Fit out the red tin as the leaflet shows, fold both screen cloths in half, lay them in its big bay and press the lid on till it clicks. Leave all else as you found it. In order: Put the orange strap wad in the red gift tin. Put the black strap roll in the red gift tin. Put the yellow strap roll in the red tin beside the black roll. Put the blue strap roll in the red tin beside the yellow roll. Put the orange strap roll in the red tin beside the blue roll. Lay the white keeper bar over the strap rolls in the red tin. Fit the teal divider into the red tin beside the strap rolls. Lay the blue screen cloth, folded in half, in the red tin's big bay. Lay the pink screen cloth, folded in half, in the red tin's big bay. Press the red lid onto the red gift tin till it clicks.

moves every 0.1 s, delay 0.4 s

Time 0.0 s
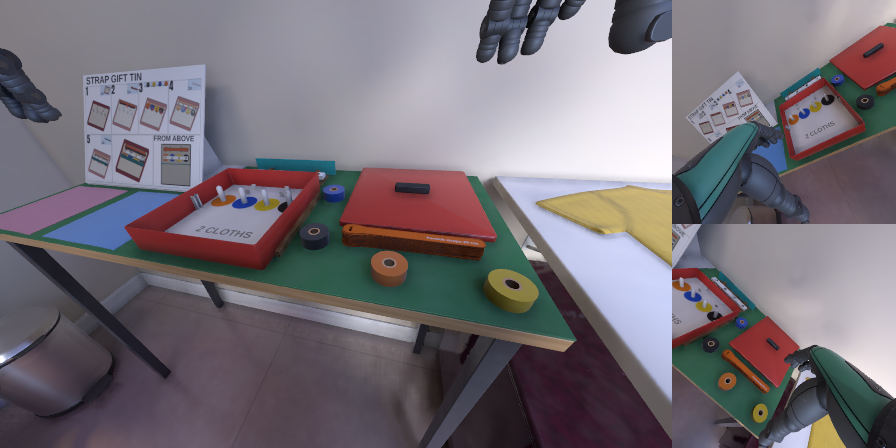C535 R525493293499600500512500599096t515488623i521606624m504606625r487607622l472604602e592488243 L421500300500600500487500401096t515512623i521394624m504394625r487393622l472396602e370513241 E507507

hold
R500496499 L500496499
R499489497501500500500e497499508 L500489497501500500500e501494503
R499481496e496495511 L500481496e501487502
R499474496501500500500e495488507 L499475496501500500500e501479500
R500472497e493485506 L499472497e503478502
R500473499e493484504 L500473499e503477502
R500476500e495483501 L500476501e502476499
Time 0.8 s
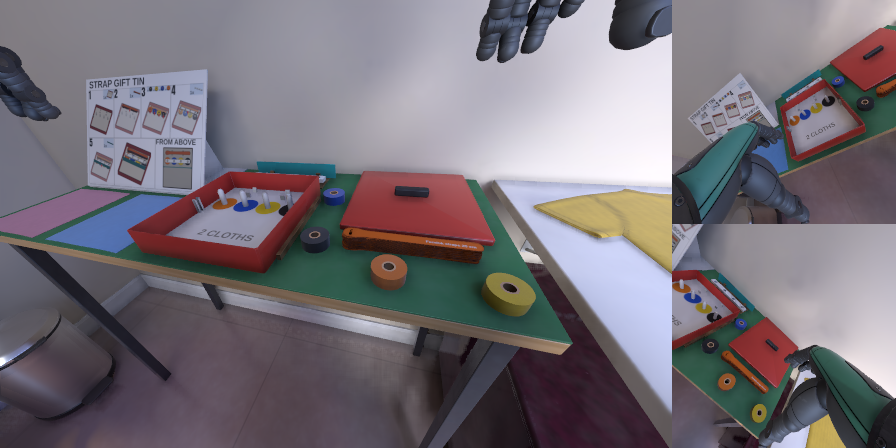C533 R525494294499600501512500599096t515488623i521606624m504606625r487607622l472604602e591492247 L421501301500600501487501401096t515512623i521394624m504394625r487393622l472396602e371516244 E507507

R500479500e497483498 L500479501e501477496
R500480500e497484498 L500480500e501479496
R500482501e497485498 L501481500e501481497
R500483501e497486498 L501482501e502481498
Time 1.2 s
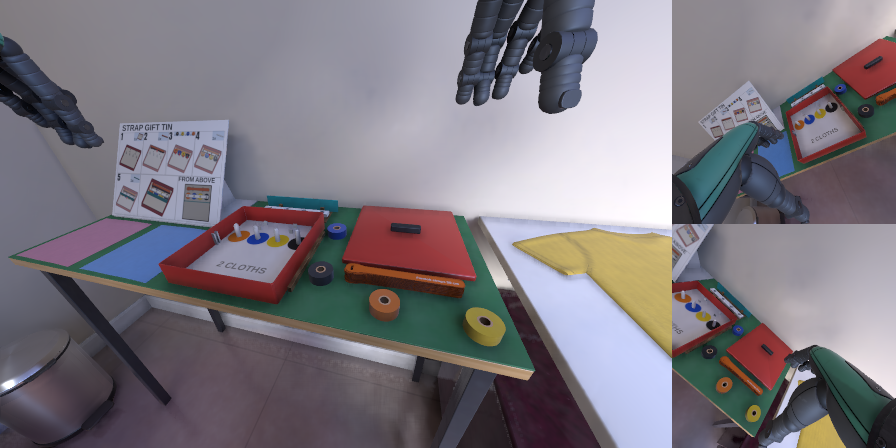C529 R526498301499600501513499599096t515488623i521606624m504606625r487607622l472604602e589501256 L422505309500600501487501401096t515512623i521394624m504394625r487393622l472396602e373521253 E507507

R500485501e497488499 L500485501e501484498
R500484501e496488500 L500484501e501484500
R500482502e496485498 L500483501e503483500
R500486502e498487497 L500486502499500500500e504486501
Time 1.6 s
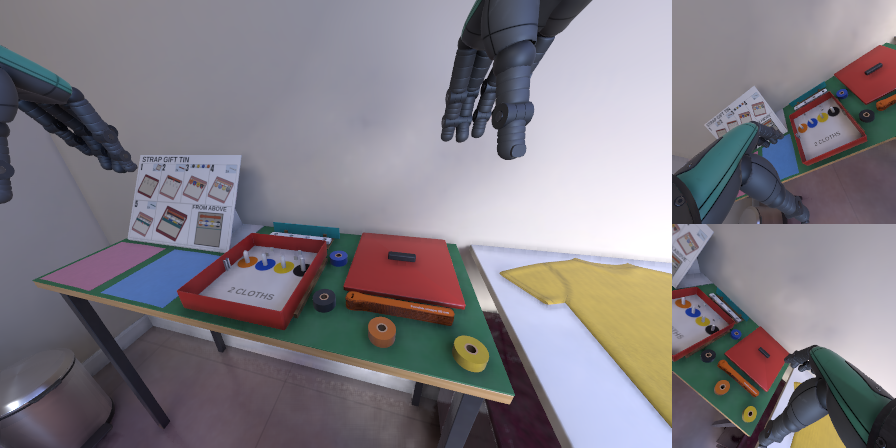C525 R527502307499600501513499599096t515488623i521606624m504606625r487607622l472604602e589507261 L423509315500600501486501401096t515512623i521394624m504394625r487393622l472396602e374526258 E507507

R501493502499500500500e500490497 L500493503e502490499
R501499502 L501499503e502497501
R500502502
hold
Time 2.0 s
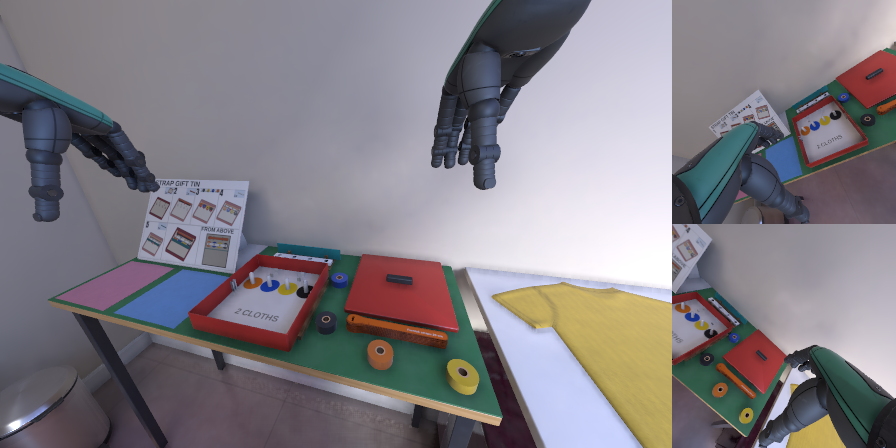C522 R528507314499600501513500599096t515488623i521606624m504606625r487607622l472604602e588513266 L424514322500600500486500401096t515512623i521394624m504394625r487393622l472396602e377530265 E507507

R500497500
hold
B500501500
B501505500
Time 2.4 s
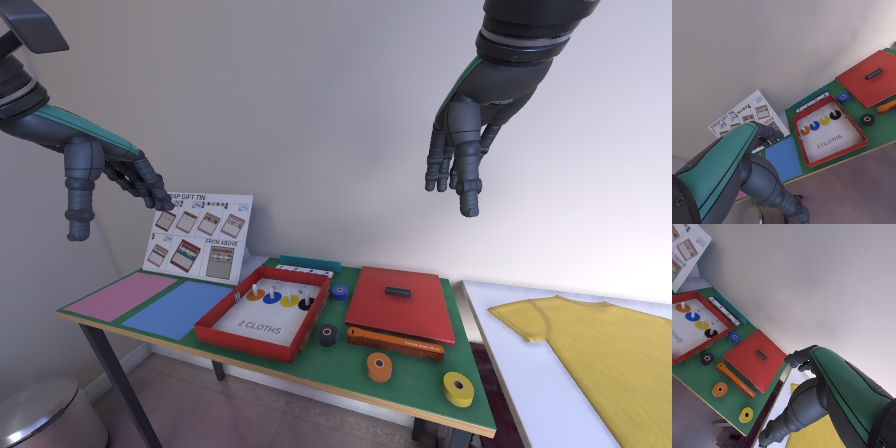C521 R529511317499600499513501599096t515488623i521606624m504606625r487607622l472604602e588516267 L425518325500600500486500401096t515512623i521394624m504394625r487393622l472396602e377534267 E507507

B503512500
B505520500
B507528499
B508535499
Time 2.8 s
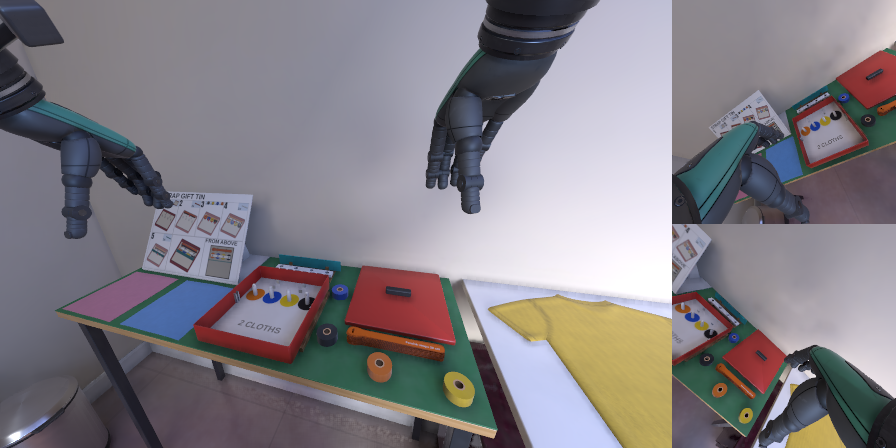C521 R529511317499600500513500599096t515488623i521606624m504606625r487607622l472604602e588516268 L424518325500600500486500401096t515512623i521394624m504394625r487393622l472396602e377534267 E507507

B510541499
B511547500
B512553499
B514557499
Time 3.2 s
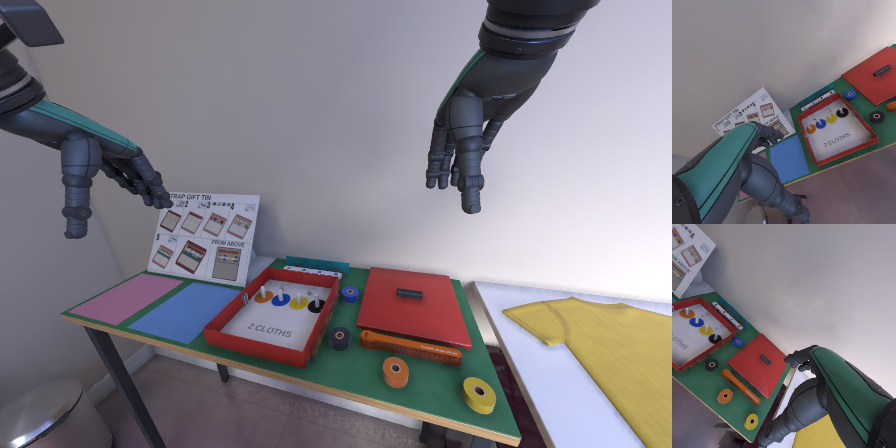C521 R529511317499600500513500599096t515488623i521606624m504606625r487607622l472604602e590516267 L424518325500600500486500401096t515512623i521394624m504394625r487393622l472396602e379534266 E507507

B515561499
B516565499
B516568499
B516569499
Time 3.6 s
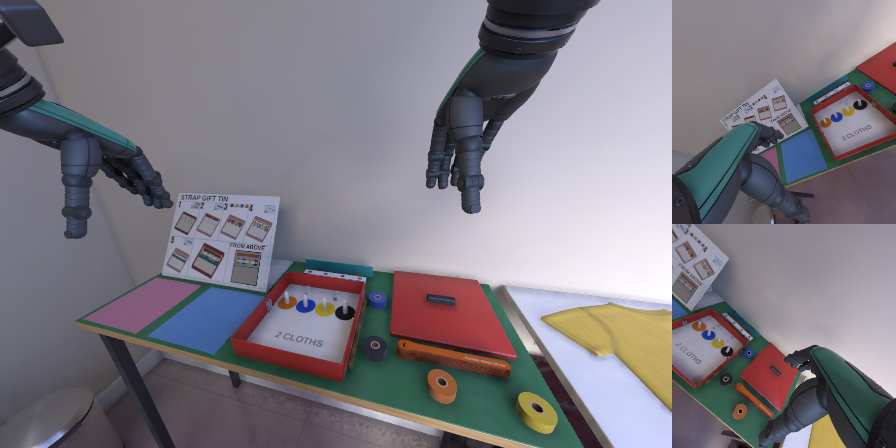C521 R529511317499600500513500599096t515488623i521606624m504606625r487607622l472604602e591515266 L424518325500600500486500401096t515512623i521394624m504394625r487393622l472396602e380534266 E507507

B516570499
B517570499
B517569499
B516567499
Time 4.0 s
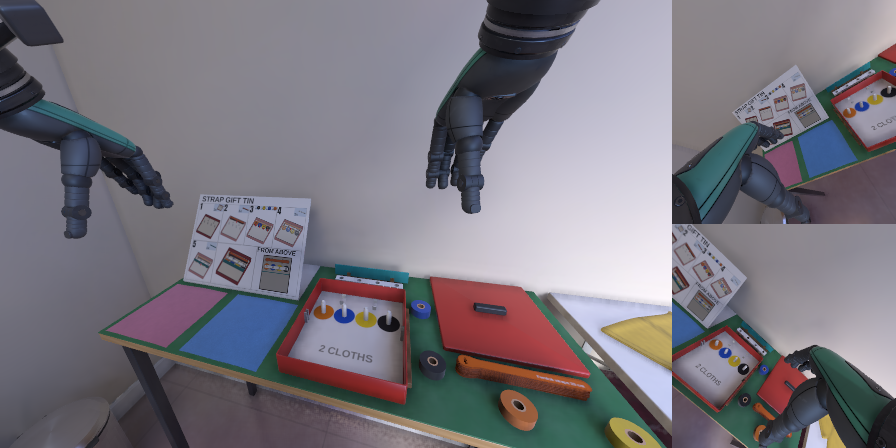C521 R529511317499600500513500599096t515488623i521606624m504606625r487607622l472604602e588515267 L424518325500600500486500401096t515512623i521394624m504394625r487393622l472396602e377534267 E507507

B515564499
B515560499
B514556499
B512552499
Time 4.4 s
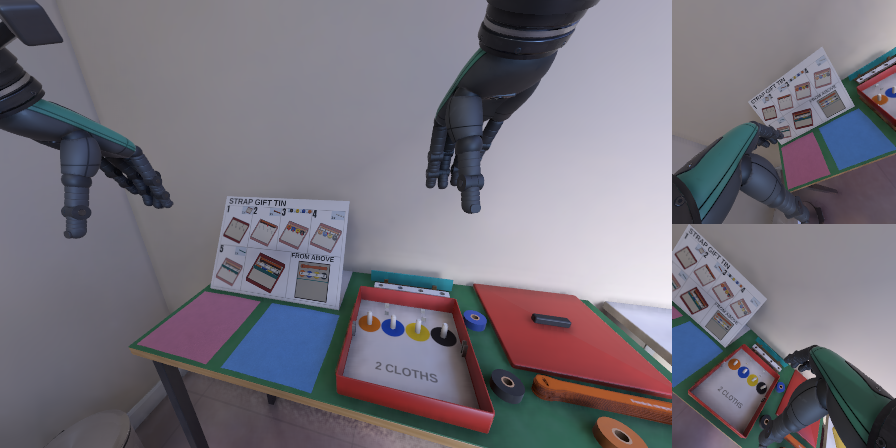C521 R529511317499600500513500599096t515488623i521606624m504606625r487607622l472604602e592515266 L424518325500600500486500401096t515512623i521394624m504394625r487393622l472396602e381534265 E507507

B511546499
B510540499
B508533499
B506526500
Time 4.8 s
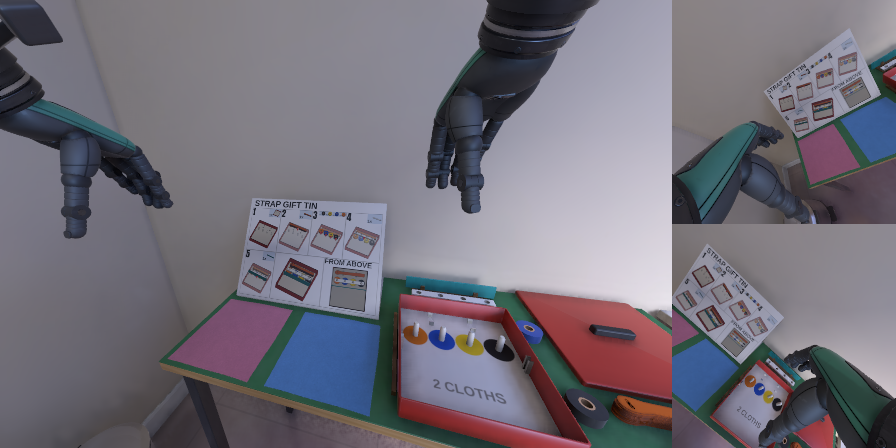C521 R529511317499600500513500599096t515488623i521606624m504606625r487607622l472604602e591515266 L424518325500600500486500401096t515512623i521394624m504394625r487393622l472396602e380534265 E507507

B504519500
B503511500
hold
hold
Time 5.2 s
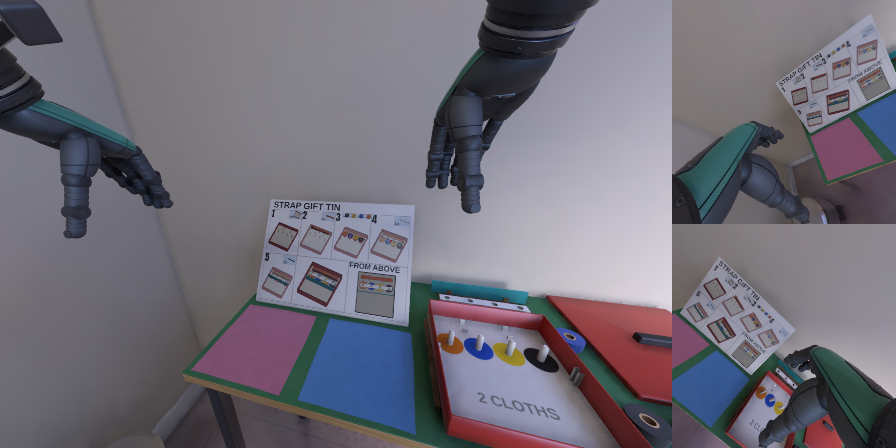C521 R529511317499600500513501599096t515488623i521606624m504606625r487607622l472604602e590515267 L424518325500600500486500401096t515512623i521394624m504394625r487393622l472396602e379534266 E507507

hold
hold
hold
hold
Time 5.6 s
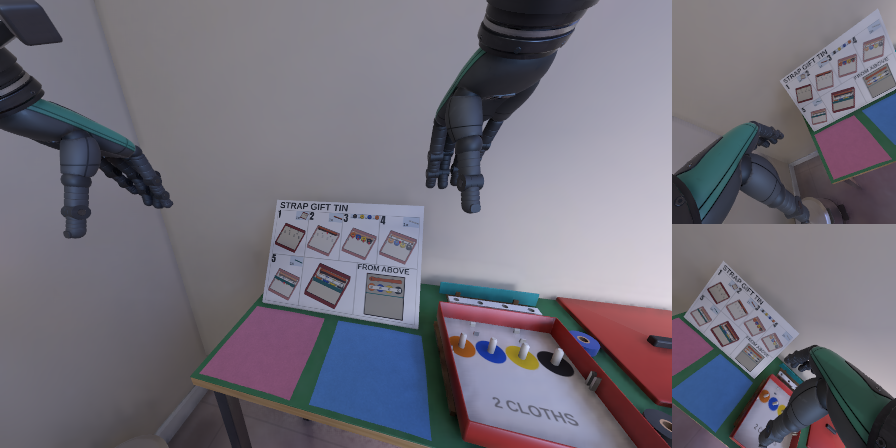C521 R529511317499600500513500599096t515488623i521606624m504606625r487607622l472604602e588515267 L424518325500600500486500401096t515512623i521394624m504394625r487393622l472396602e377534266 E507507

hold
hold
E496503
E476520
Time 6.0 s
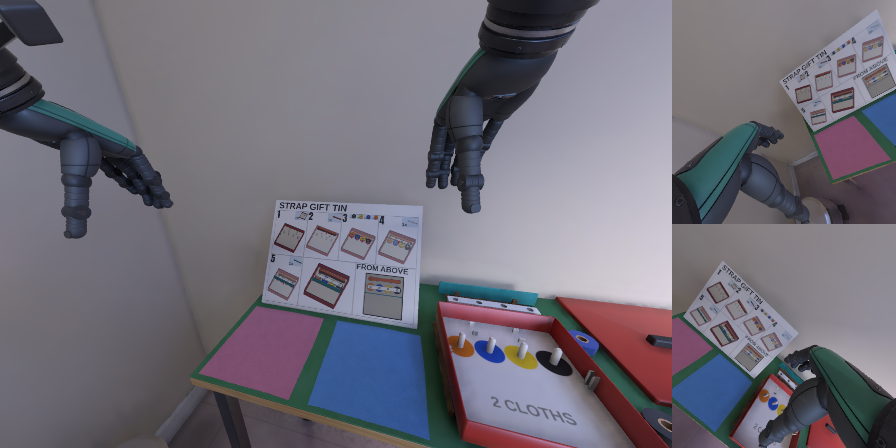C521 R529511317499600500513500599096t515488623i521606624m504606625r487607622l472604602e588515267 L424518325500600500486500401096t515512623i521394624m504394625r487393622l472396602e377534267 E507507

E445545
E416568
E402580
E410574
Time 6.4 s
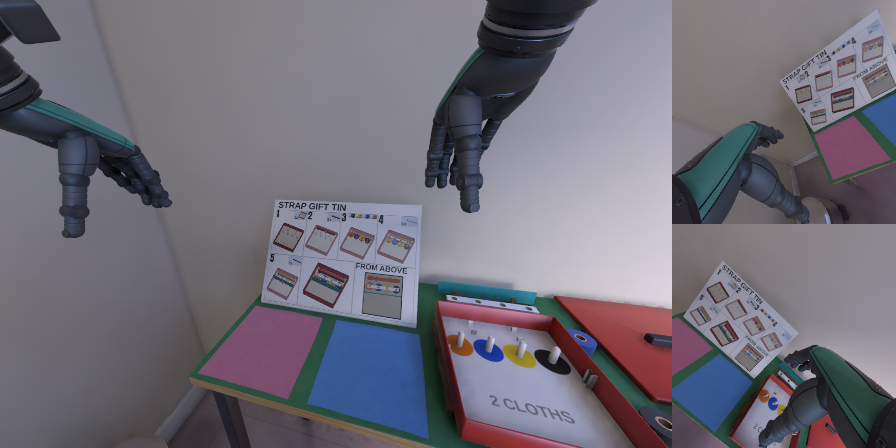C521 R528511317499600500513500599096t515488623i521606624m504606625r487607622l472604602e588515268 L424518324500600500487500401096t515512623i521394624m504394625r487393622l472396602e377533266 E507507

E437551
hold
hold
hold
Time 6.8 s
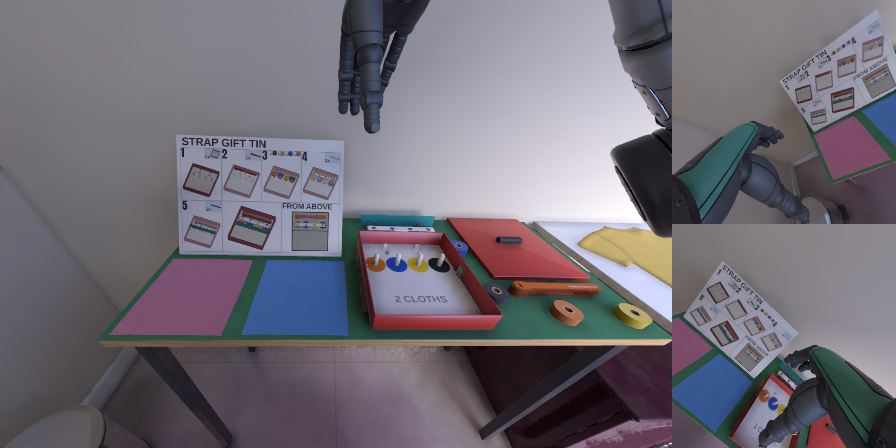C539 R492505326499600499475500597096t515488623i521606624m504606625r487607622l472604602e566509302 L392512294500600500524500403096t515512623i521394624m504394625r487393622l472396602e370527223 E484525

hold
hold
hold
hold
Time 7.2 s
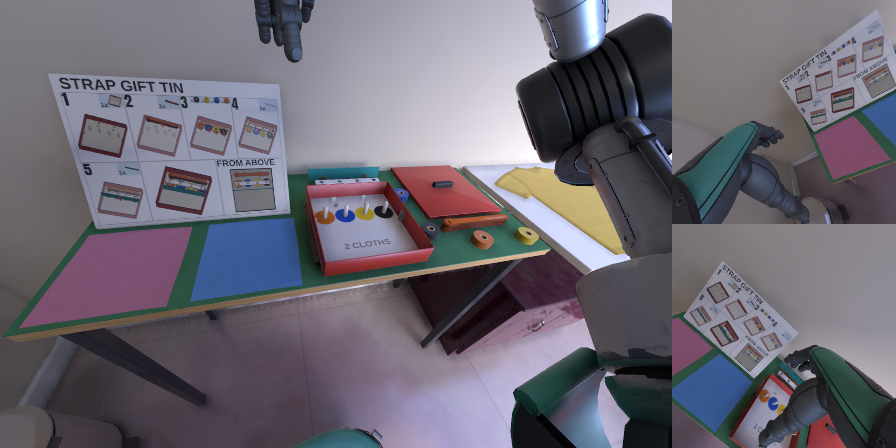C544 R480503326499600499464500593096t515488623i521606624m504606625r487607622l472604602e556508311 L385510283500600500535500406096t515512623i521394624m504394625r487393622l472396602e371526210 E478530

Ri499500500m500496500
Ri497500500m500476497r500484501l500495502
Ri496500500m501450480r500456492l502471507
Ri495500500m502446456r502438465l506442491
Rm502467457r503454448l507442463
Rm501489475l505469455
Rm500497493l501494468
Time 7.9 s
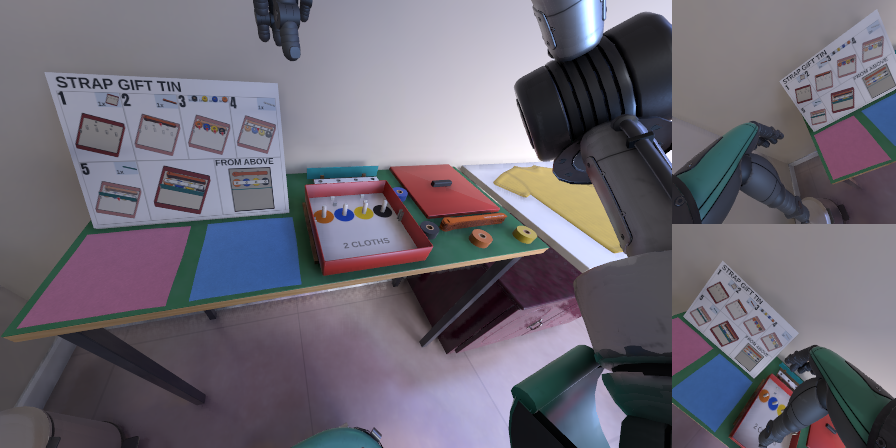C544 R480503326499600499464500593095t515488623i519606624m504589624r487596623l472600604e556508311 L385510283500600500535500406096t515512623i521394624m504394625r487393622l472396602e372526210 E478530

Rm500499495
Rr500500495l500500495
Rl500500498
Rr500500498
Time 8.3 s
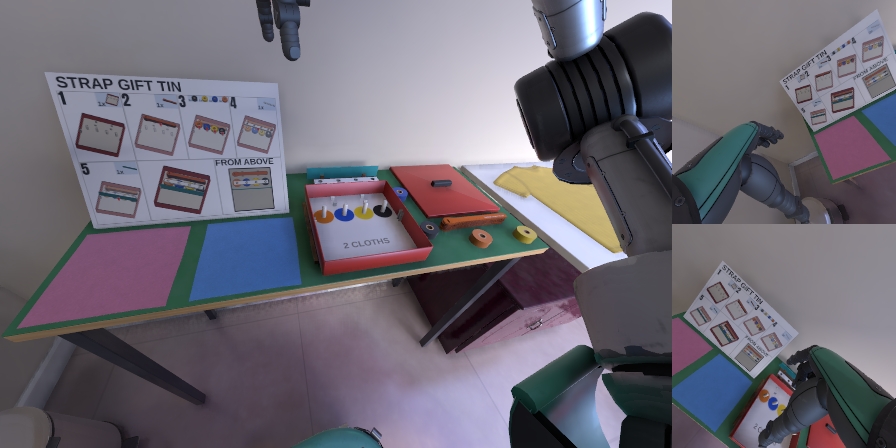C544 R480503326499600499464500593072t515488623i515605624m506544579r490540571l479539564e556508311 L385510283500600500535500406096t515512623i521394624m504394625r487393622l472396602e372526210 E478530

Rr500500499
hold
hold
R509505502t500502501i500494502e512502499
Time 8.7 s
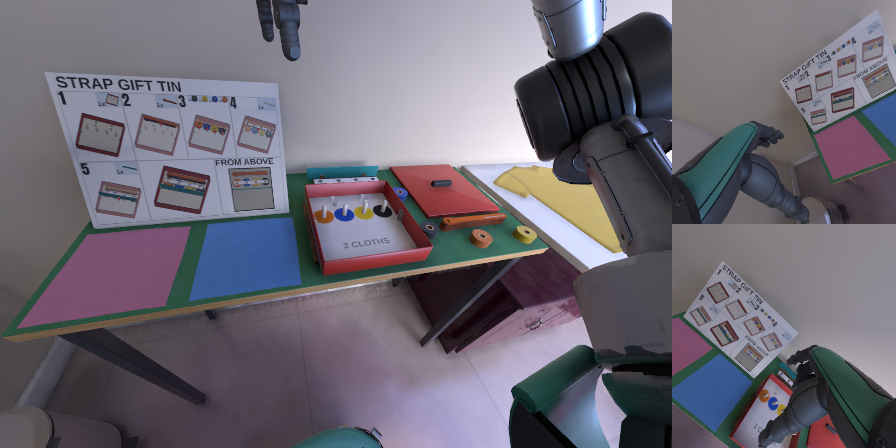C544 R480503326499600499464500593072t515488623i515605624m506544574r490540566l479539560e556508311 L385510283500600500535500406096t515512623i521394624m504394625r487393622l472396602e372526210 E478530

R519511506t500507502i500487502e528502496
R530518510500501500500t500512501i500484501e542501491
R538523512501502500500t500513501i500489500e553505486
R543526512i500491500e552514485
R544528513500501501500i500488500e548522484
R543527514500501501500t500504499i500489500e545523481
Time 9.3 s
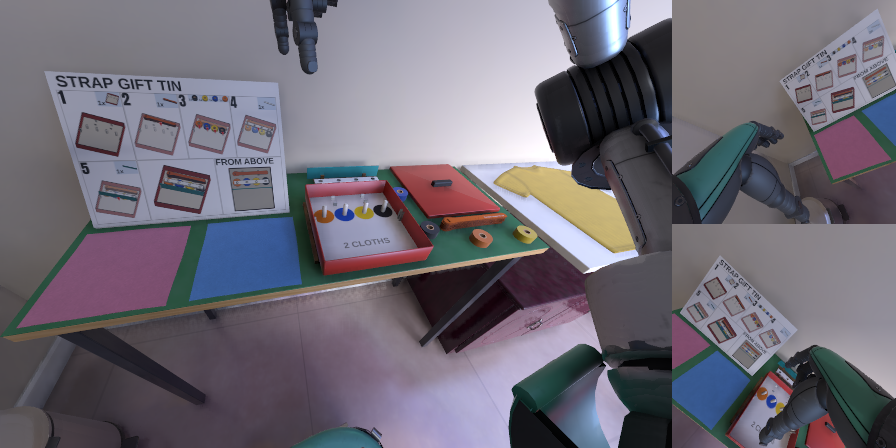C544 R486506328499600500465500593063t515492624i515595626m506544574r490540566l479539560e562508311 L385510283500600500535500406096t515512623i521394624m504394625r487393622l472396602e372526210 E478530

R543527514501501500500t500508499i500489499
R544527513501502500500t500509500i500494500
R544527513t500509500i500495500
R543526513501501500500t500510500i500497500
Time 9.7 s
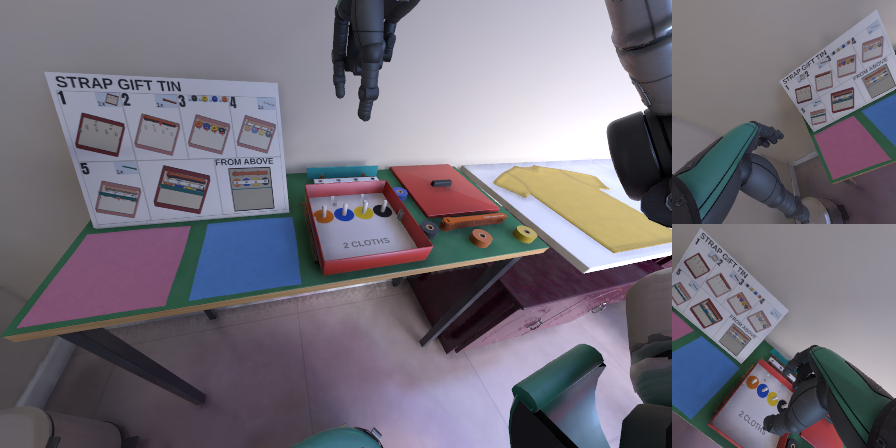C544 R504518333498600501467498594044t515504625i515580626m506544574r490540566l479539560e583513304 L385510283500600500535500406096t515512623i521394624m504394625r487393622l472396602e371526210 E478530

R543527513501501500500t500510500
R544527513501502500500t500502499i500495499
R544527514t500510498i501486497m500500498r500501498l500500498
R543526514501501500500t500501500i500501500m500499500r500501500l501500500
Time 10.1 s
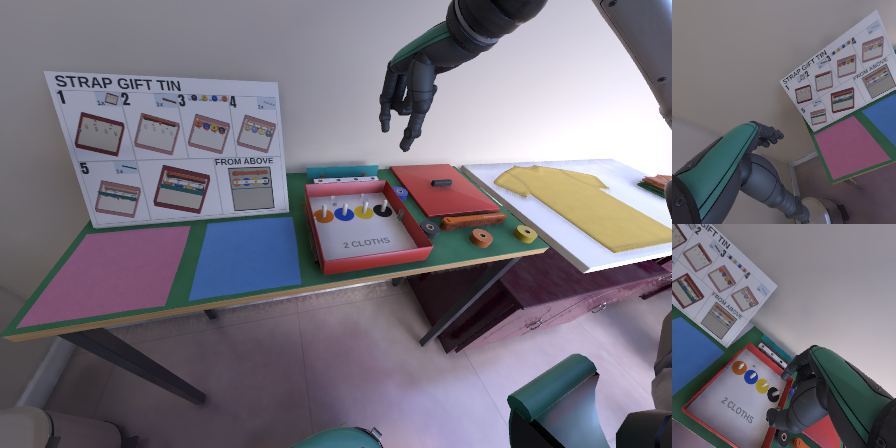C544 R525531340498600503469497595027t515516625i515572625m506544574r490540566l479539560e604525289 L385510283500600500535500406096t515512623i521394624m504394625r487393622l472396602e371526210 E478530

R543527514501502500500t501510499i501495499m500500499r500500499l500500499
R543527513t500499501i499507502m500500501r500500501l500500501
R543527513501501500500
R543527514501502500500i499505501
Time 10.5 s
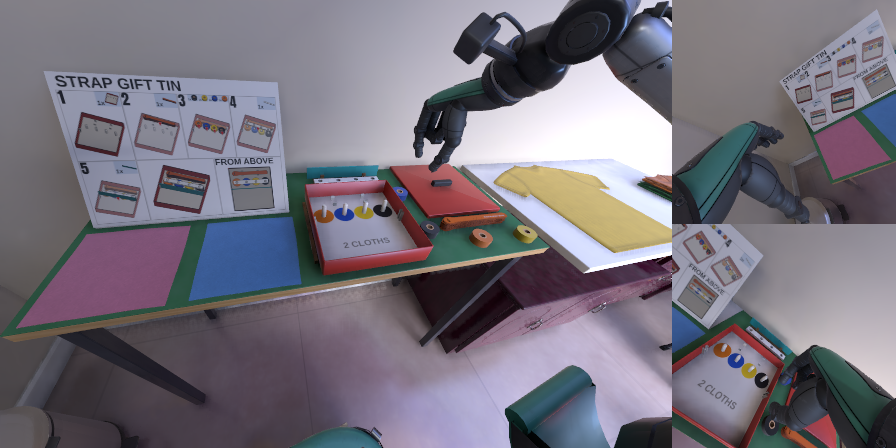C544 R544543346498600504471495596014t515524624i516563624m506543573r490540565l479539559e615529272 L385510283500600500535500406096t515512623i521394624m504394625r487393622l472396602e371526210 E478530

R543527514
R544527514501502500500
R544527513e503502485
R543527513501501501500e502504490
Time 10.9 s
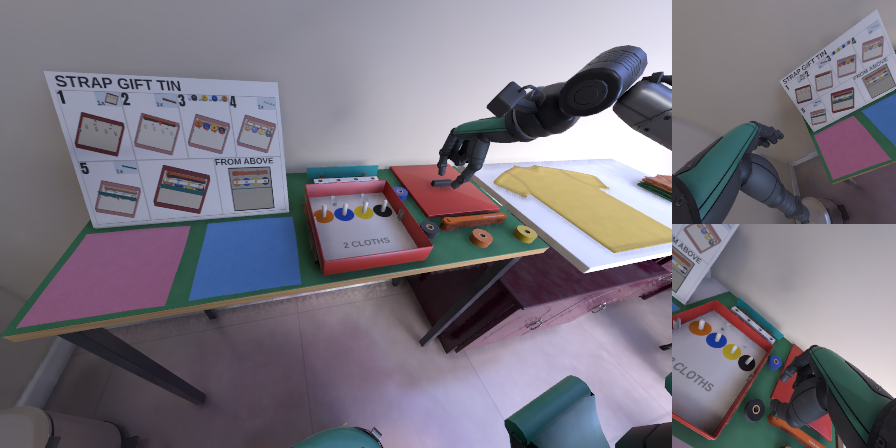C544 R563555352498600505473494596018t515524625i515570626m506543574r490540566l478539559e619529259 L385510283500600500535500406096t515512623i521394624m504394625r487393622l472396602e371526210 E478530

R542526514502501501500
R542526513502502500500
R539525512
R530519510
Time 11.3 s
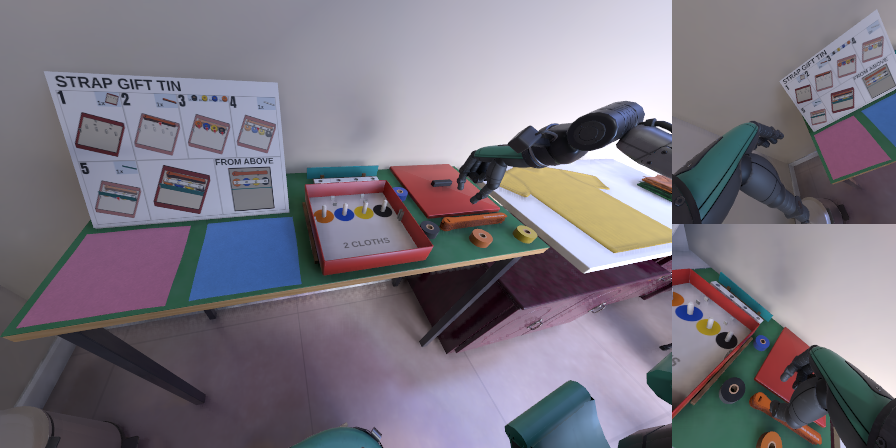C544 R582567358497600506475493597018t515524625i515570626m506543574r490540566l478539559e620530253 L385510283500600500535500406096t515512623i521394624m504394625r487393622l472396602e371526210 E478530

R520512507501501500500
R511505503
hold
R500500499
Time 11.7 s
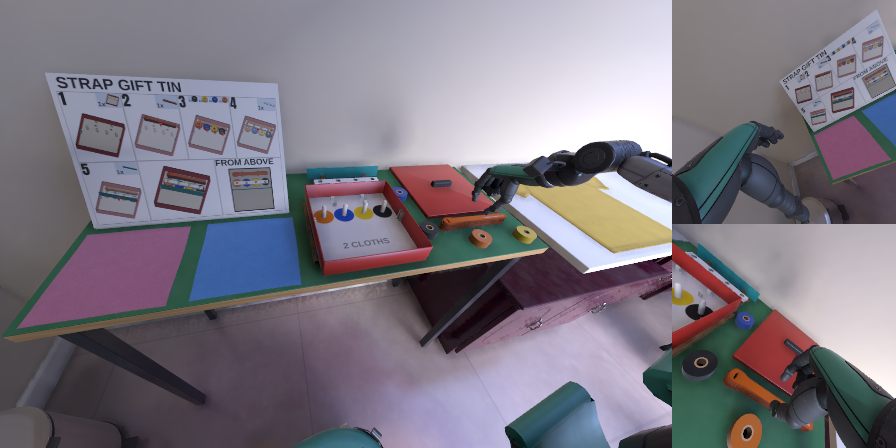C544 R598577363497600508477492597018t515524625i515570626m506543574r490540566l478539559e620530253 L385510283500600500535500406096t515512623i521394624m504394625r487393622l472396602e371526209 E478530

hold
R499501500
R498507500500501500500
R497514500
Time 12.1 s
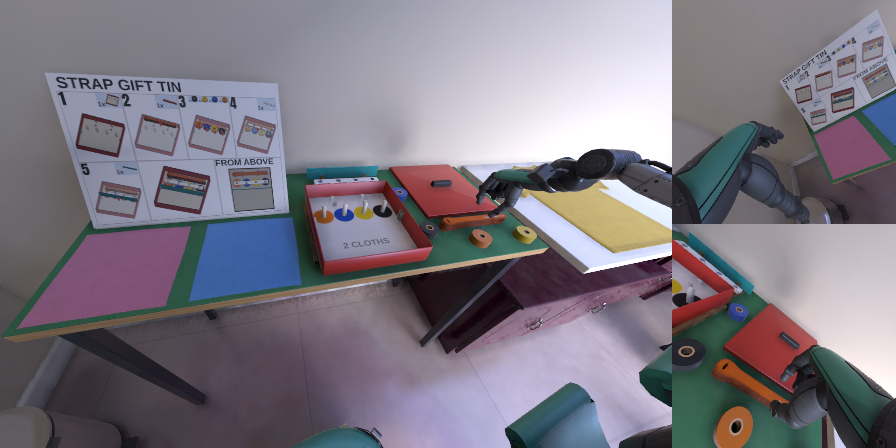C544 R601579364497600509477491597018t515524625i515570626m506543574r490540566l478539559e620530253 L385510283500600500535500406096t515512623i521394624m504394625r487393622l472396602e371526210 E478530

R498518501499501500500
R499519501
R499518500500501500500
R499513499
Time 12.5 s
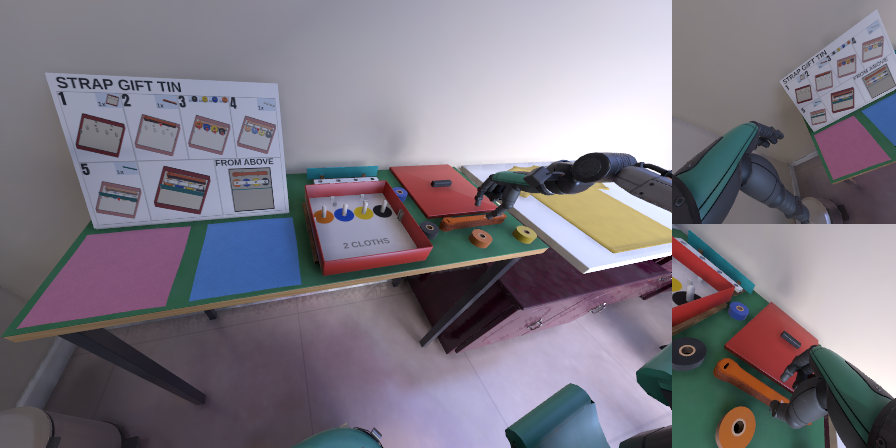C544 R600582364497600509478491597018t515524625i515570626m506543574r490540566l478539559e620530253 L385510283500600500535500406096t515512623i521394624m504394625r487393622l472396602e371526210 E478530

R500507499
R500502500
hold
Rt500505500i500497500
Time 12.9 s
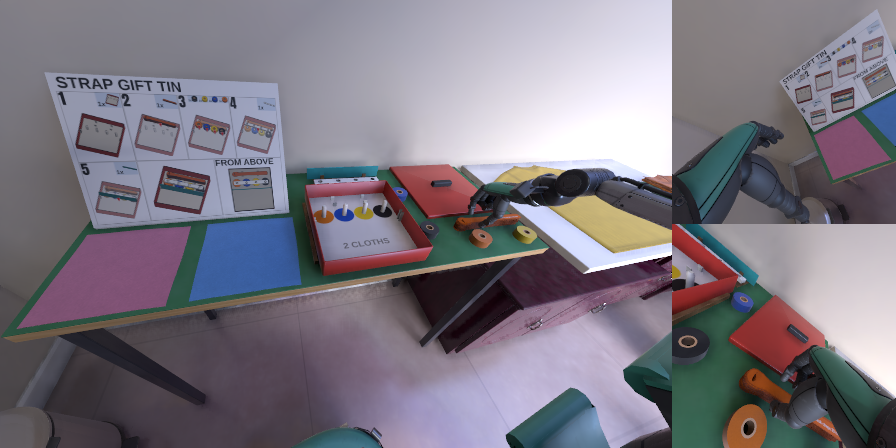C544 R600590364497600508480492598018t515524625i515570626m506543574r490540566l478539559e620530254 L385510283500600500535500406096t515512623i521394624m504394625r487393622l472396602e371526209 E478530

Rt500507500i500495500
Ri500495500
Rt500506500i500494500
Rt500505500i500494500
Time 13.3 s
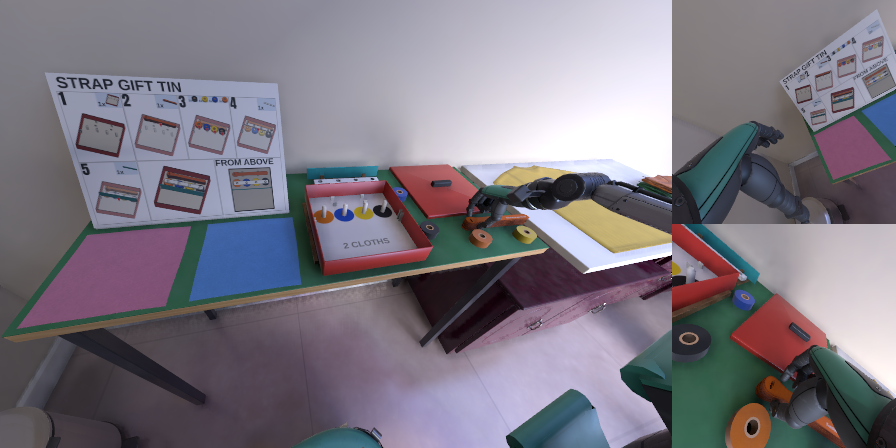C544 R600590364497600508480491598018t515524625i515570626m506543574r490540566l478539559e620530255 L385510283500600500535500406096t515512623i521394624m504394625r487393622l472396602e371526210 E478530

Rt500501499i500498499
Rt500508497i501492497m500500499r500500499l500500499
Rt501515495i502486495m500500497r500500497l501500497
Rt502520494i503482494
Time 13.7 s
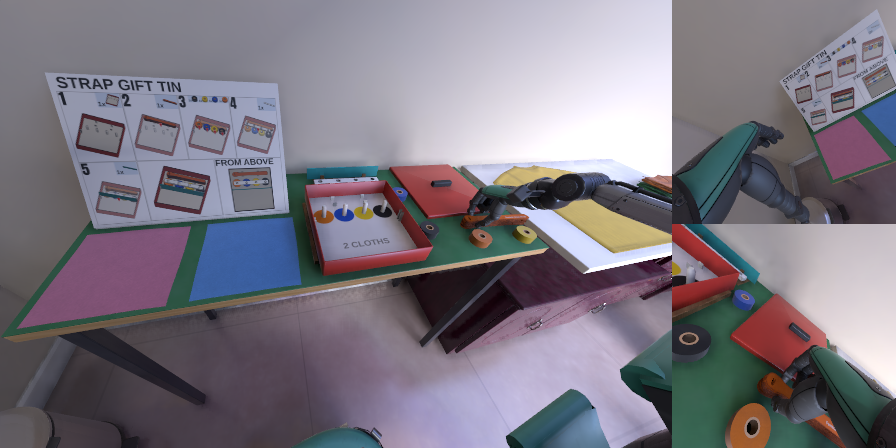C544 R600590364497600508480491598008t515531625i515564626m506543574r490540566l478539559e620530255 L385510283500600500535500406096t515512623i521394624m504394625r487393622l472396602e371526210 E478530

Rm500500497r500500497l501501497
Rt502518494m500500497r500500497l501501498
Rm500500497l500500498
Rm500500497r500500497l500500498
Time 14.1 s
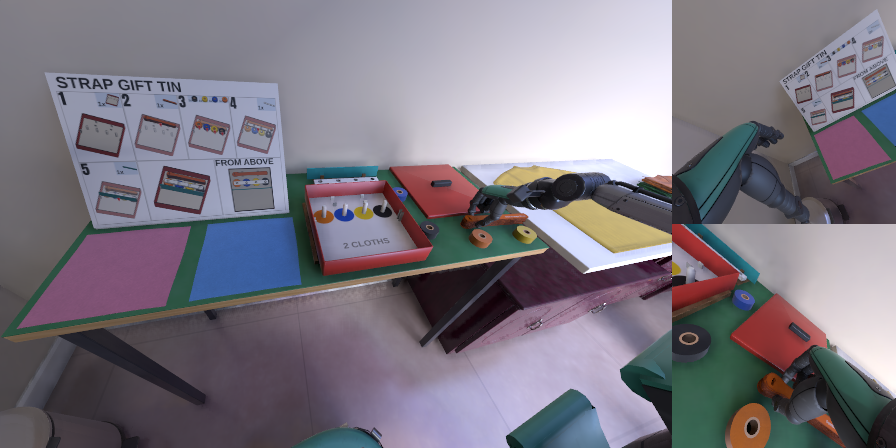C544 R600590364497600508480491598006t515532624i515563625m506544572r490540563l479539557e620530254 L385510283500600500535500406096t515512623i521394624m504394625r487393622l472396602e371526209 E478530

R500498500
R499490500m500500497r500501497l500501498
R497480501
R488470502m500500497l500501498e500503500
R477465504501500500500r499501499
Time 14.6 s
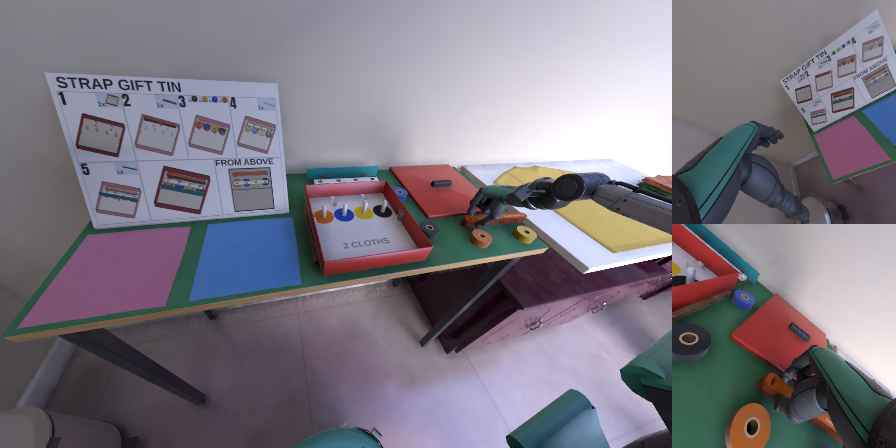C544 R600590364497600508480491598006t515532624i516563625m506544568r490540560l479540554e620530254 L385510283500600500535500406096t515512623i521394624m504394625r487393622l472396602e371526210 E478530

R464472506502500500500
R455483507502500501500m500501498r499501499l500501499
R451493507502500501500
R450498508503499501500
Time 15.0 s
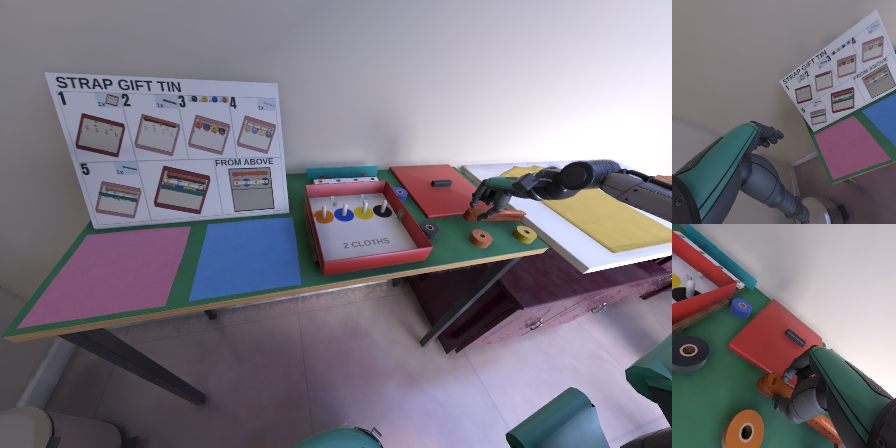C544 R596580365497600509480491597006t515532624i516563625m506544565r491541557l479541552e620530255 L385510283500600500535500406096t515512623i521394624m504394625r487393622l472396602e371526210 E478530

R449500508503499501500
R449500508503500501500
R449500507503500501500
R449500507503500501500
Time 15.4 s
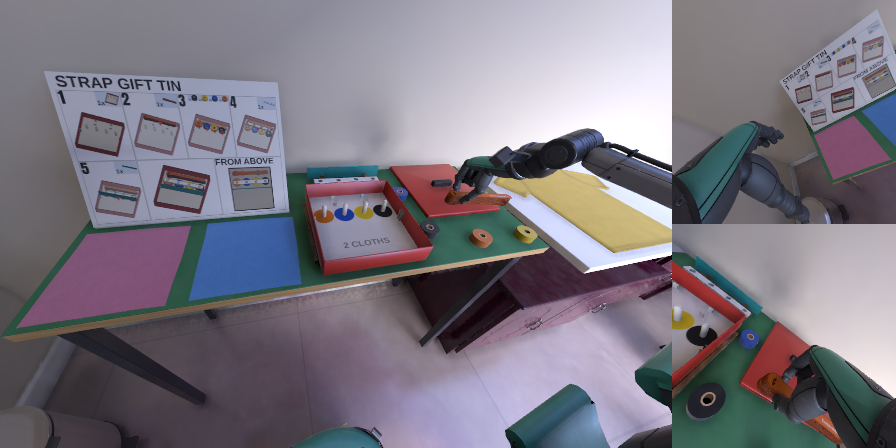C544 R580574368496599511480488597006t515532624i516563625m506545563r490542556l478542551e619530260 L385510283500600500535500406096t515512623i521394624m504394625r487393622l472396602e372526210 E478530

R449499507503500500500
R450499508503500500500
R450499508503499501500e479503532
R450500508503499501500e476502532
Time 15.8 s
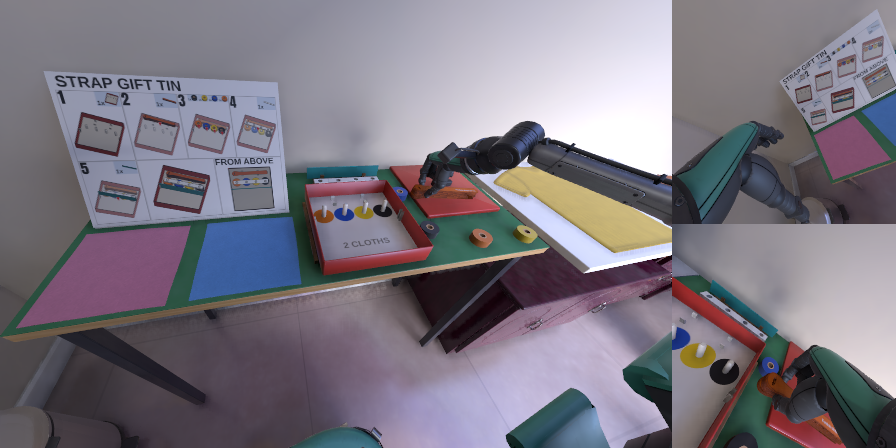C544 R558574372495599515479484597006t515532624i516563625m506545562r490542556l478542551e615531271 L385510283500600500535500406096t515512623i521394624m504394625r487393622l472396602e371526210 E478530

R452501508503500501500e474502531
R455504506502500500500
R466503505502500500500
R477504503
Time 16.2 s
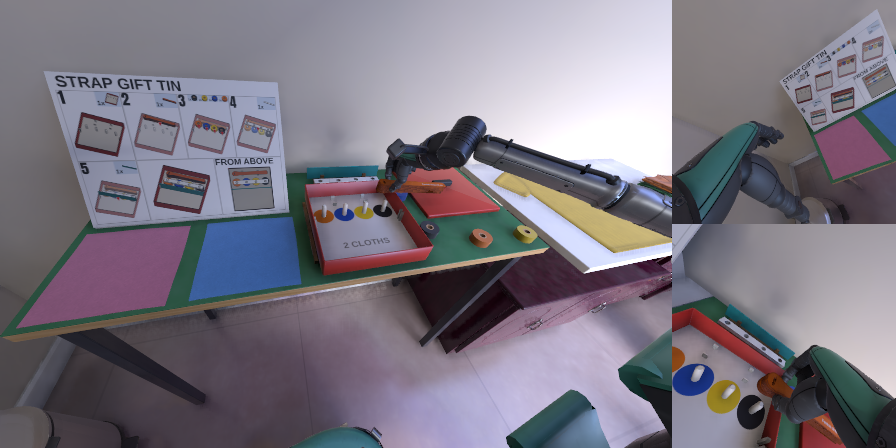C544 R535574375494598519479480596006t515532624i516563625m506545562r490542556l478542551e608534285 L385510283500600500535500406096t515512623i521394624m504394625r487393622l472396602e372526210 E478530

R489502501501500501500
hold
hold
hold
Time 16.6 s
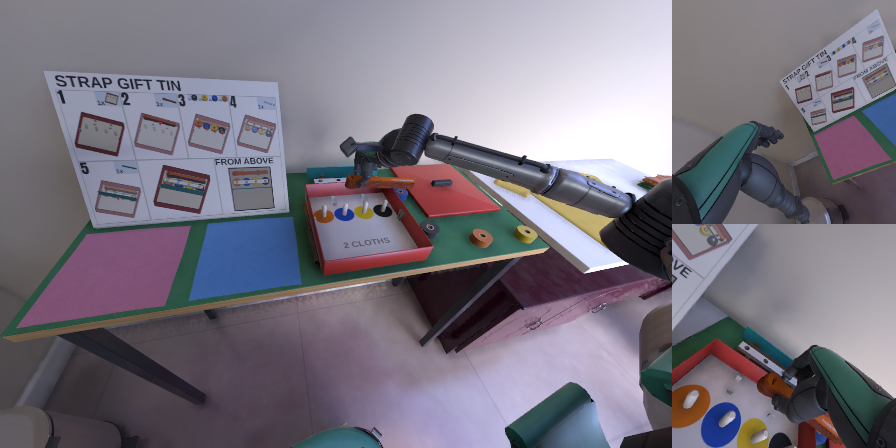C544 R516576379494597522479477595006t515532624i516563625m506545562r490542556l478542551e596535298 L385510283500600500535500406096t515512623i521394624m504394625r487393622l472396602e372526209 E478530

R493499498500500497500
R485498496500500495500
R480498495501500496500
R479499495501500497500
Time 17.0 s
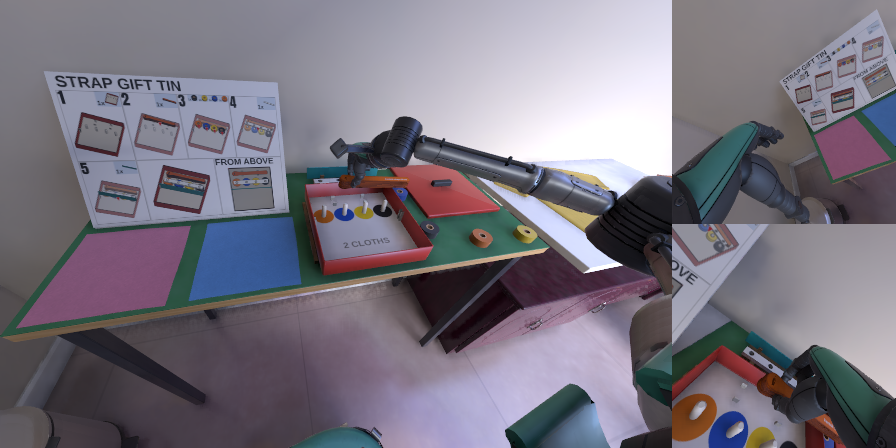C544 R514576379493597523479476595006t515532624i516563625m506545562r490542556l478542551e595535298 L385510283500600500535500406096t515512623i521394624m504394625r487393622l472396602e371526210 E478530

R478500494500500498500
R479501495
R481501496
R485501496
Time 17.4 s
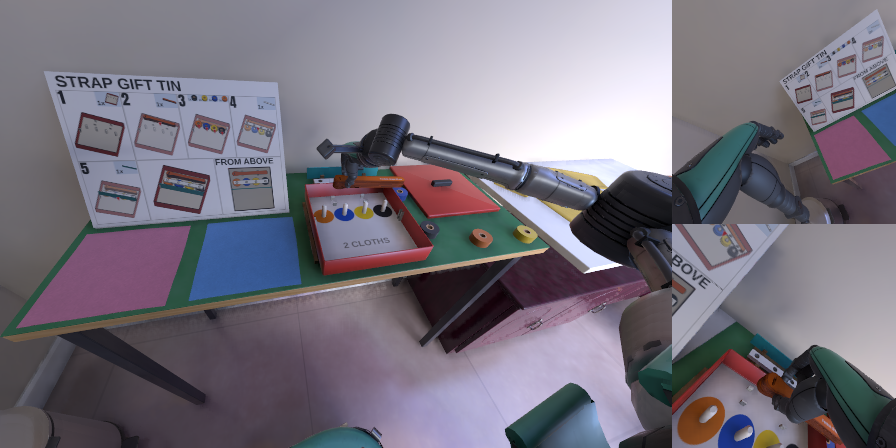C544 R509576378498597523478477595006t515532624i516563625m506545562r490542556l478542551e591535302 L385510283500600500535500406096t515512623i521394624m504394625r487393622l472396602e372526210 E478530

R491500497
hold
hold
hold
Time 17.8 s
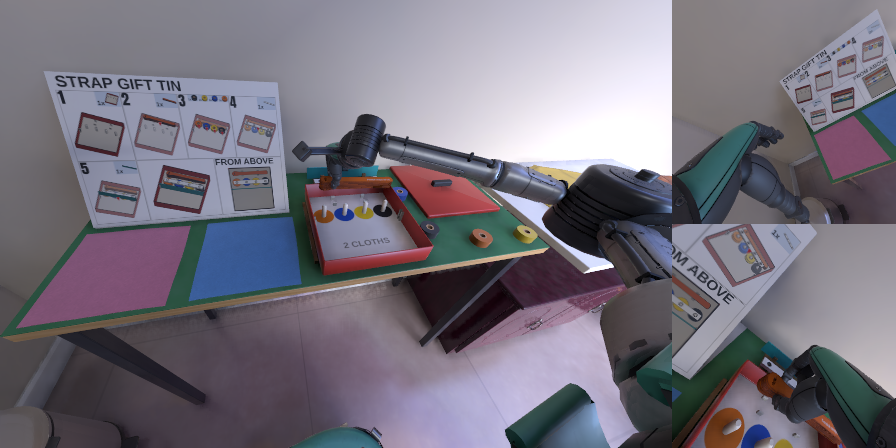C544 R500576376499597523478478595006t515532624i516563625m506545562r490542556l478542551e585536306 L385510283500600500535500406096t515512623i521394624m504394625r487393622l472396602e372526210 E478530

R500507500500499498500
R499514500500499497500e497500501
R499520499
R500520499
